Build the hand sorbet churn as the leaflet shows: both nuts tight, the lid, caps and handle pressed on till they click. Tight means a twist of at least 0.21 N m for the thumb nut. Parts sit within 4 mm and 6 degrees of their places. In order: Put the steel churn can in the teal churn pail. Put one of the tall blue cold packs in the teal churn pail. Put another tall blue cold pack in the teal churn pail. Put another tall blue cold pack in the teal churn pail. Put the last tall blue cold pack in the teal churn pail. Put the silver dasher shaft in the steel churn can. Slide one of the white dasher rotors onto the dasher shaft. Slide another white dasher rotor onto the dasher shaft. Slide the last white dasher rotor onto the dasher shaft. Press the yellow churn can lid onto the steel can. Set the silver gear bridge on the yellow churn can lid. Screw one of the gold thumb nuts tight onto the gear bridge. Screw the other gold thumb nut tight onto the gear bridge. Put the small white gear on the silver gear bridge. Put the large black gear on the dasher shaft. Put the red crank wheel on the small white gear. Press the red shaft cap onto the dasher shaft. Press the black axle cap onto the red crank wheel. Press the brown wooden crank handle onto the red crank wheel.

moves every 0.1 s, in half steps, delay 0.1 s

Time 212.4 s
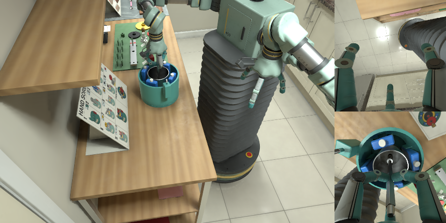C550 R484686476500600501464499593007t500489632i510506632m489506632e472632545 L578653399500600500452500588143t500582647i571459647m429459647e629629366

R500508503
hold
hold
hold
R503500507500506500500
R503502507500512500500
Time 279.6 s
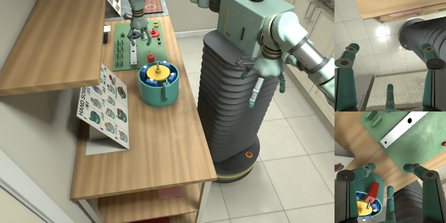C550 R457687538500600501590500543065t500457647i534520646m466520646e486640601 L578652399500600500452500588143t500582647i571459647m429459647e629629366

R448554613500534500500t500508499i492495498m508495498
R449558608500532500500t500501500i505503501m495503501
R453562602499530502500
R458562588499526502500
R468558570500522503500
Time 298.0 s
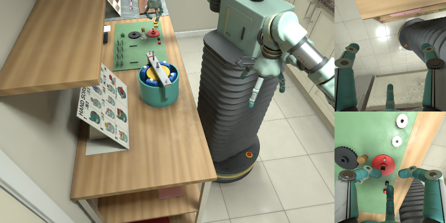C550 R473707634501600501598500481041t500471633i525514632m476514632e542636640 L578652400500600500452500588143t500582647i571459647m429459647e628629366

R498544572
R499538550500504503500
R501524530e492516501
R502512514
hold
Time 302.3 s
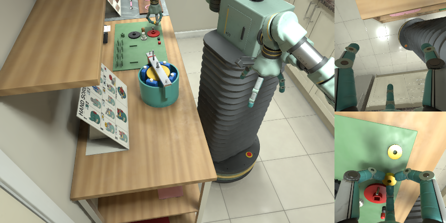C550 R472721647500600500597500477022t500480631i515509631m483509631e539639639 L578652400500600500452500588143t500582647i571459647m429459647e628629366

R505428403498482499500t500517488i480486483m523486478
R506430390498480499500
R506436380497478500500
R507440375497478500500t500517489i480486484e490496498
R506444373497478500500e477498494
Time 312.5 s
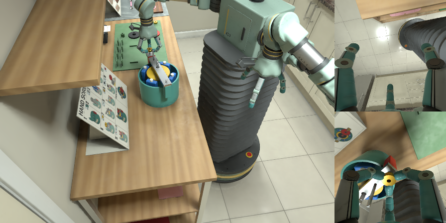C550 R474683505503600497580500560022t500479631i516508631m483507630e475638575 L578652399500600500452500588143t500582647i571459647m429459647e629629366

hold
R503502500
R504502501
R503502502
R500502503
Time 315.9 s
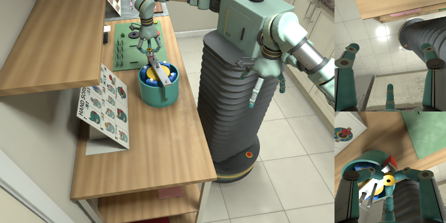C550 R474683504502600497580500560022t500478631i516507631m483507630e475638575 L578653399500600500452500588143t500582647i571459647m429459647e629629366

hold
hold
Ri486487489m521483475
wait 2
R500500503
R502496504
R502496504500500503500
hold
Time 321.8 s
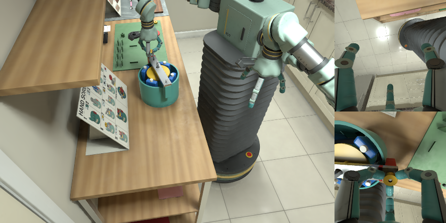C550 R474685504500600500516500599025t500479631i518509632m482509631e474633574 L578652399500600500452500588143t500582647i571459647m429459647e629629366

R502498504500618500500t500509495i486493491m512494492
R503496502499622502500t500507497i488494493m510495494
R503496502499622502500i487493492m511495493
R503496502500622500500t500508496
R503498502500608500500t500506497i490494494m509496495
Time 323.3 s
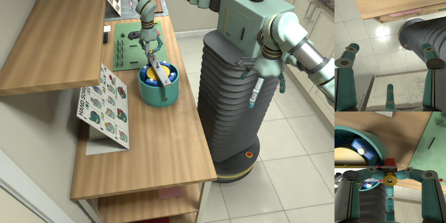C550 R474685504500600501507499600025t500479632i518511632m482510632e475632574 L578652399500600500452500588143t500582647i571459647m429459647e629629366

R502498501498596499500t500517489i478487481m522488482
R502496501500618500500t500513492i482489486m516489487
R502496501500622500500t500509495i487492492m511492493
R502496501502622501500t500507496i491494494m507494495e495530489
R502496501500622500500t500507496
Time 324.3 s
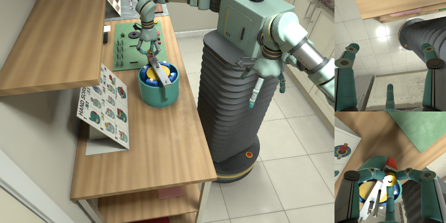C550 R474685504500600500587500550026t500478632i518511632m482511632e474638574 L578652399500600500452500588143t500582647i571459647m429459647e629629366

R500498503500378500500i501500499m499501499
R503498502500378500500t500499500
R502498504500378500500
R503498502500392500500t500504501i498498501m498501501
R500498503500460500500t500505499i495497498m505497498
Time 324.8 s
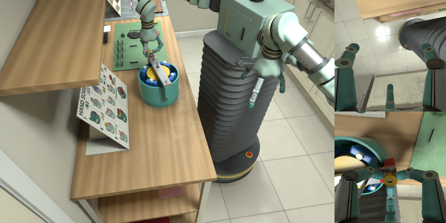C550 R474685504500600500514500599029t500477632i519511632m481512631e475632574 L578652399500600500452500588143t500582647i571459647m429459647e629629366

R502498501498538499500t500511494i486491490m514491491
R503498502498596499500t500517489i478487482m522487483
R503498502499618502500t500513492i482490486m516490488e497532498
R503496502502622501500t500509495i486494492m511492493
R503496502500622500500m512492492
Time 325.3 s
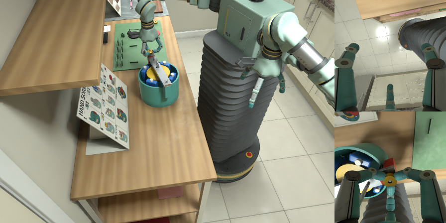C550 R473686504500600500557500582022t500480631i517508630m484510630e474635574 L578652399500600500452500588143t500582647i571459647m429459647e629629366

R502496501500622500500t500510494i486495491
R502498501500608500500t500507495i489496493m509494494
R502496501500540500500t500502499i496498498m504498498
R502496501500462500500t500499500i501500500m499500500
R502496501500404500500t500498500i502501500m499501500
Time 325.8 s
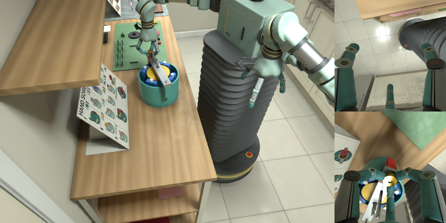C550 R474685504500600500594500535025t500479632i518509631m483510631e474639574 L578652399500600500452500588143t500582647i571459647m429459647e629629366

R502498501500382500500t500498500m499501500
R503498502500378500500
R502498504500378500500
R500498503499378502500m500500499
R500498503499392502500t500503501i501501501m501499502
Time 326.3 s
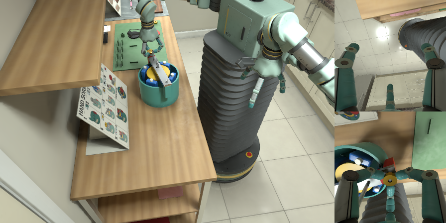C550 R474685504500600500539500592028t500477632i520510631m482511631e474634574 L578652399500600500452500588143t500582647i571459647m429459647e629629366

R502498501500460500500t500507498i492496496m507495497
R503498502500538500500t500514492i482491488m516490489e498516496
R502498501500598500500t500518487i477487481m522487480
R500498503498618499500t500514491i482491487m517490486
R500496503500622500500t500509495i487493493m512494493
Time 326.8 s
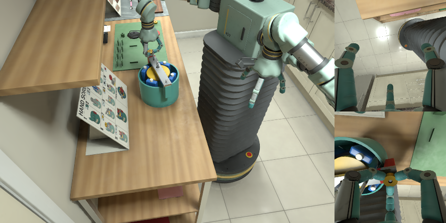C550 R474686504500600500541500591022t500481631i517509630m484509630e474634574 L578653399500600500452500588143t500582647i571459647m429459647e629629366

R502496504500622500500i488494493m511494493
R502496504500622500500
R502496504500616500500t500508495i490494493m510495493
R502498504500582500500t500506496i491495495m509496494
Rt500505497i493496496m508497495
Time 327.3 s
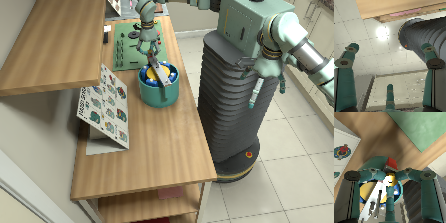C550 R473686504500600500598500520023t500480632i517509631m483509631e474640573 L578653399500600500452500588143t500582647i571459647m429459647e629629366

Rt500504497i495497497m506498496
Rt500505497i494497497m507497496
hold
R502496504500492500500i494497497m506497496
R502496504500458500500t500502499i498499499m502499499
R502496504500420500500t500499500i501500500m499500500
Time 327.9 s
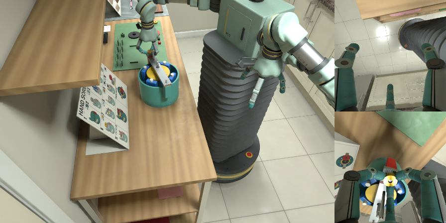C550 R474685504500600500599500517024t500480632i517510631m483510631e474640573 L578653399500600500452500588143t500582647i571459647m429459647e629629366

R502496504500390500500t500498500i502501500m499502500
R500496503500380500500t500498500i502501500m499502500
R500496503498378499500
R500496503498378499500i501500500
R500496503498378499500e502482501
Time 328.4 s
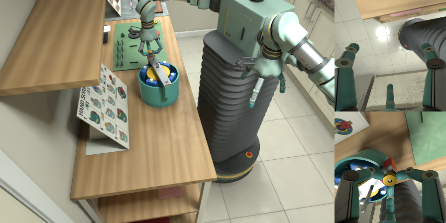C550 R474685504500600500555500583029t500477632i519511631m481511631e474634574 L578652399500600500452500588143t500582647i571459647m429459647e629629366

R500496503499392502500i498499501m502499501
R500496503499460502500t500508497i491495496m509495496
R500498503500538500500t500516491i482490487m518489487
R502498501500598500500t500517490i480489484m520488483
R502498501500618500500t500514492i483491487m517489486
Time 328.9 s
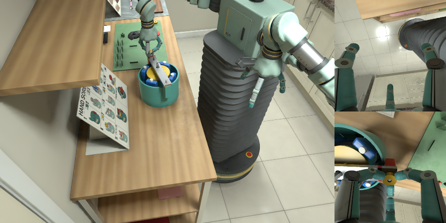C550 R473685504500600500524500597024t500480631i517509631m483511631e474634574 L578652399500600500452500588143t500582647i571459647m429459647e629629366

R500498503500622500500t500513492i484491488m516489487
R500498503500622500500t500512493
R500498503500622500500t500511494i486492491m514490490
R500498503500608500500t500508496i490494494m510493493
R500498503500540500500t500503499i496498498m504497498
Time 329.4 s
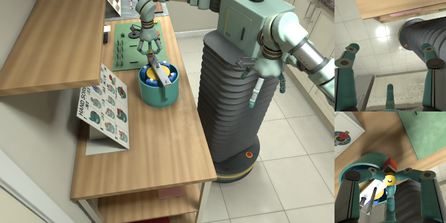C550 R474685504500600500591500541023t500480631i517510631m483511632e474639574 L578652399500600500452500588143t500582647i571459647m429459647e629629366

R500498503500462500500t500499500i501500500m499500500
R500498503500404500500t500497500i502501500m498501500
R500498503500382500500
R502498501500378500500
R502498501500378500500e500482503
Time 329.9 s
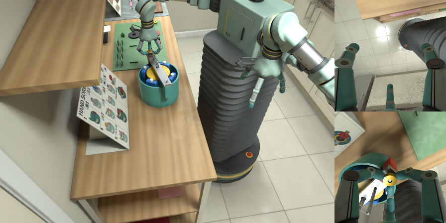C550 R473685504500600500570500572028t500477632i519511631m481512632e474635574 L578652399500600500452500588143t500582647i571459647m429459647e629629366

R503498502500378500500
R502498504500392500500t500503501i498499501m499500500
R502498504500460500500t500505499i495497498m505496498
R500498503500538500500t500511495i487492492m513491492
R503498502498598499500t500517489i481489484m521487484
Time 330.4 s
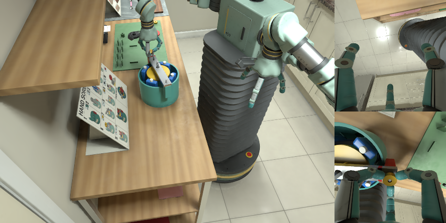C550 R473685504500600500510500600025t500479632i517510631m482511631e474632574 L578653399500600500452500588143t500582647i571459647m429459647e629629366

R503498502499618502500t500515491i483491487m517489487
R503498502499622502500t500510494i487494491m512492491
R502498501500622500500t500509495i488495493m511492493
R502498501500622500500
R502498501500608500500t500507496i491496495m508494495
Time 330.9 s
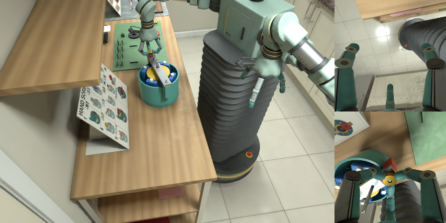C550 R473685504500600500577500564023t500480632i517509631m483511631e474637574 L578652399500600500452500588143t500582647i571459647m429459647e629629366

R502498501500540500500t500502498i497498498m503498498
R502498501500462500500t500499500i501500500m499500500
R500498503500404500500t500498500i502501500m498501500
R500498503500382500500t500498500i502501500m498501500
R503498502500378500500e500484503
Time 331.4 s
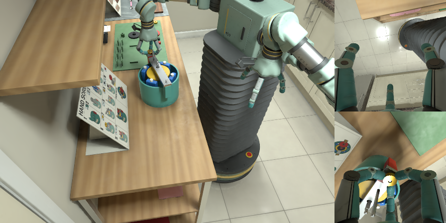C550 R473685504500600500582500558027t500478632i518510631m481512632e474636574 L578652399500600500452500588143t500582647i571459647m429459647e629629366

R503498502499378502500
R503498502498378499500
R500498503498392499500t500503500i501501501m502498501
R500496503500460500500t500505498i496498498m504497498
R500498503500538500500t500512494i486493492m513491492
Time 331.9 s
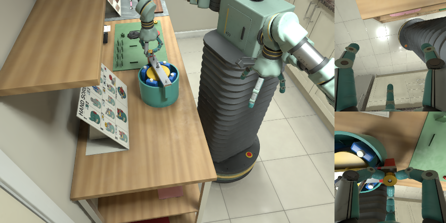C550 R473685504501600500508500600028t500478632i520511632m481512632e475632575 L578652399500600500452500588143t500582647i571459647m429459647e629629366

R500498503500598500500t500517489i479488484m521488483
R500498503500618500500m519489485
R500496503499622502500t500512492i485492490m515492489
R500496503499622502500t500512493
R502496504500622500500t500510494i487492492m513493491
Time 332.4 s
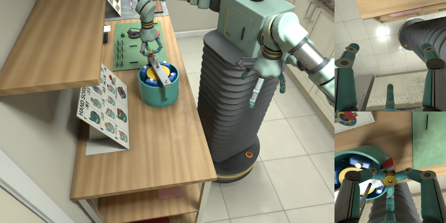C550 R473685504500600500571500571023t500481631i517510630m483510631e474637574 L578653399500600500452500588143t500582647i571459647m429459647e629629366

R502496504500608500500t500507496i491494494m510495494
R502496504500540500500t500503498i496498498m504498498
R502498504498462499500t500499500i500501500m499500500
R502498504498404499500t500498500i501501500m498501500
R500498503500382500500t500498500i502501500
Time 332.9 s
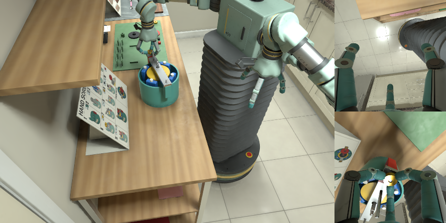C550 R473685504500600500594500535025t500480632i517510631m482510632e474639574 L578653399500600500452500588143t500582647i571459647m429459647e629628366

R500498503500378500500
R500498503500378500500t500499499
R502498501498378499500i500499500
R502496501500392500500t500501501i499499502m499500501
R502496501500460500500t500508498i493495497m508495496
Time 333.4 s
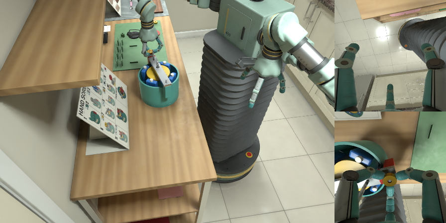C550 R473685504500600500522500598029t500477631i519511631m481512631e475632575 L578653399500600500452500588143t500582647i571459647m429459647e629629366

R502498504500538500500t500515492i483490488m518489487e498516499
R502498504500598500500t500517489i480488483m521488484
R500498503499618502500t500512492i485492488m515491489
R502498501499622502500t500510494i487493491m513492491
R500498503499622502500
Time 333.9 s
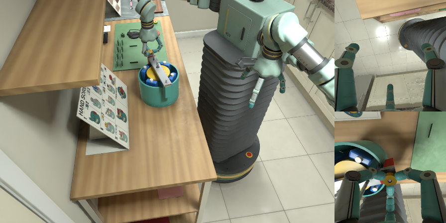C550 R473685504500600500557500582023t500481631i517510631m483510631e474636574 L578653399500600500452500588143t500582647i571459647m429459647e629629366

R500498503500622500500
R500498503500616500500m513492492
R500498503500582500500t500508495i489494493m511493493
Ri490494493
Rt500507496i491495494m510494494
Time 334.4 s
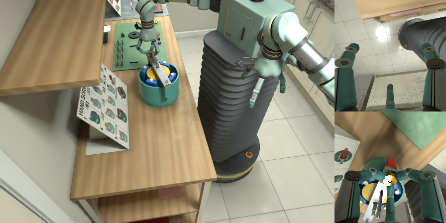C550 R474685504500600500599500517023t500481631i517510631m483511631e474640574 L578653399500600500452500588143t500582647i571459647m429459647e629629366

Rm509494494
Ri492495495m509494495
R500498503500494500500t500505497i494496496m506496496
R500498503500460500500t500502499i498499499m502498499
R500498503502420501500t500499500i501500500m499500500
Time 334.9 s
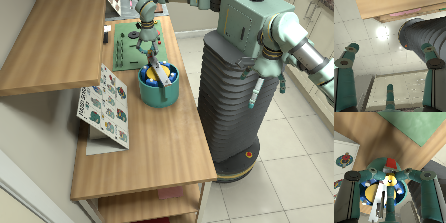C550 R473685504500600500598500521024t500480632i517511631m482510631e474640574 L578653399500600500452500588143t500582647i571459647m429459647e629629366

R500498503502390501500t500498500i502501500m498501500
R502498501500380500500t500497500m499501500
R502498501500378500500
R502496501500378500500m500501500
R500496503500378500500
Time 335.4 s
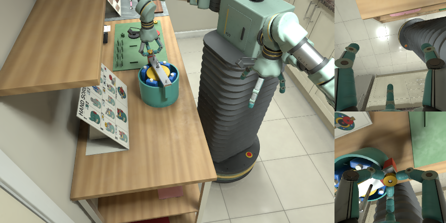C550 R473685504500600500548500588029t500477632i519512631m480512631e474633574 L578653399500600500452500588143t500582647i571459647m429459647e629629366

R500498503498392499500t500503501i498498501m502499501
R500498503498460499500t500503499i498498499m502498499e500500500
R502498501500538500500t500509495i489493493m511493493
R503498502500598500500t500516489i481489484m520488484
R502498501499618502500t500516490i481490485m520488484
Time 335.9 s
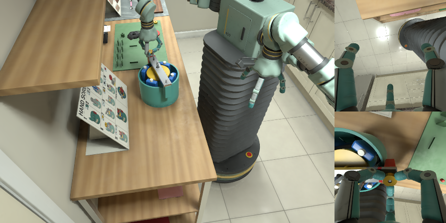C550 R473685504500600500532500595024t500480631i517509630m482511631e474633574 L578652399500600500452500588143t500582647i571459647m429459647e629629366

R502496501499622502500t500511494i485492490m515490490
R502496501500622500500i485493491m514490490
R502496501500622500500i485493490
R502498501500608500500t500508495i488495493m511492492
R502498501499540502500t500503499i496498498m504497498
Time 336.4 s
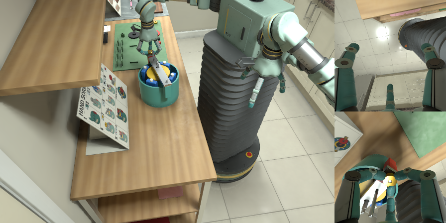C550 R473685504500600500594500533023t500481631i517509631m483511631e474638574 L578652399500600500452500588143t500582647i571459647m429459647e629629366

R502498501499462502500t500499500i501500500m499500500
R502498501500404500500t500498500i502501500m498501500
R502498501500382500500t500498500e500482503
R502498501500378500500
R500498503500378500500
